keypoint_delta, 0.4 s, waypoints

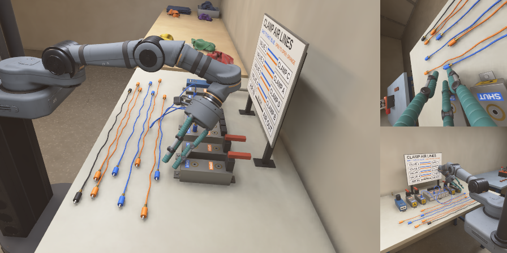R -11 486 561, -51 70 -50, -36 36 86, 28. Base. Camera 1362, 5 54 84, 100 -10 0

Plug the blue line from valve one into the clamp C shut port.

R484498515523501489512500484 B500500500
